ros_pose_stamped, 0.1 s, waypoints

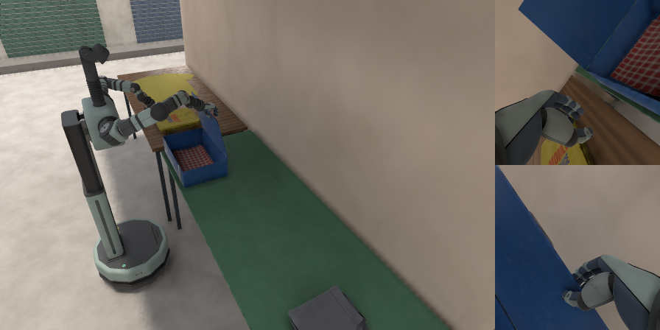R 649 -127 411, 32 6 -95, 92 21 32, 18, tips 13 24 105, 18 55 105, 3 54 105, -10 55 102. L 437 336 223, 8 -1 -100, -99 9 -8, 25, tips 12 -21 105, 18 -58 105, 3 -58 105, -11 -59 103. Base. Camera 40 -1771 1330, 37 71 -59, 89 -45 2
right_pose: {position: {x: 0.6492, y: -0.1269, z: 0.4108}, orientation: {x: 0.618, y: 0.769, z: 0.125, w: 0.107}}
right_gripper: {position: 0.0184}
right_thumb: {thumb_x: 0.0125, thumb_y: 0.0236, thumb_z: 0.1047}
right_index: {index_x: 0.0176, index_y: 0.0549, index_z: 0.1050}
right_middle: {middle_x: 0.0034, middle_y: 0.0543, middle_z: 0.1048}
right_ring: {ring_x: -0.0103, ring_y: 0.0549, ring_z: 0.1021}
left_pose: {position: {x: 0.4366, y: 0.3355, z: 0.2226}, orientation: {x: -0.676, y: 0.736, z: -0.029, w: 0.026}}
left_gripper: {position: 0.0250}
left_thumb: {thumb_x: 0.0120, thumb_y: -0.0206, thumb_z: 0.1045}
left_index: {index_x: 0.0178, index_y: -0.0581, index_z: 0.1054}
left_middle: {middle_x: 0.0033, middle_y: -0.0583, middle_z: 0.1051}
left_ring: {ring_x: -0.0106, ring_y: -0.0589, ring_z: 0.1025}
base: {forward: 0.0000, left: 0.0000, turn_left: 0.000}

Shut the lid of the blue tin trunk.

right_pose: {position: {x: 0.6106, y: -0.1273, z: 0.4014}, orientation: {x: 0.605, y: 0.770, z: 0.156, w: 0.131}}
right_gripper: {position: 0.0170}
right_thumb: {thumb_x: 0.0126, thumb_y: 0.0235, thumb_z: 0.1046}
right_index: {index_x: 0.0175, index_y: 0.0540, index_z: 0.1050}
right_middle: {middle_x: 0.0034, middle_y: 0.0552, middle_z: 0.1047}
right_ring: {ring_x: -0.0104, ring_y: 0.0551, ring_z: 0.1021}
left_pose: {position: {x: 0.4365, y: 0.3355, z: 0.2227}, orientation: {x: -0.672, y: 0.740, z: -0.025, w: 0.023}}
left_gripper: {position: 0.0252}
left_thumb: {thumb_x: 0.0122, thumb_y: -0.0206, thumb_z: 0.1045}
left_index: {index_x: 0.0178, index_y: -0.0582, index_z: 0.1054}
left_middle: {middle_x: 0.0033, middle_y: -0.0580, middle_z: 0.1051}
left_ring: {ring_x: -0.0106, ring_y: -0.0585, ring_z: 0.1025}
base: {forward: 0.0000, left: 0.0003, turn_left: 0.000}
